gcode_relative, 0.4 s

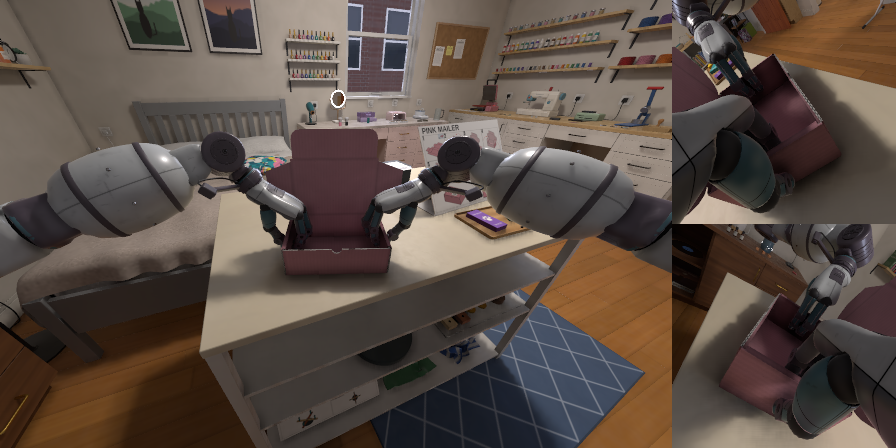R 759 -108 843, -1 18 -98, -4 98 18, 3, tips 22 47 151, 31 70 153, 6 72 152. L 744 132 835, 1 -1 -100, -4 100 -1, 3, tips 22 -50 150, 29 -73 153, 6 -74 153. Base. Head 1 32. Camera 284 1 1182, 85 2 -53, 2 -100 0

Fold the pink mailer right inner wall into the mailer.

T1 G91 G1 X0.5 Y-3.0 Z-2.0 A7.0 B0.4 C0.1 S0.0
T1 M100 (thumb) -0.5 -1.5 0.3
T1 M100 (index) -0.3 -1.1 -0.7
T1 M100 (middle) -0.2 -1.4 -0.9
T2 G91 G1 X0.0 Y0.0 Z0.0 A0.0 B0.0 C0.0 S0.0
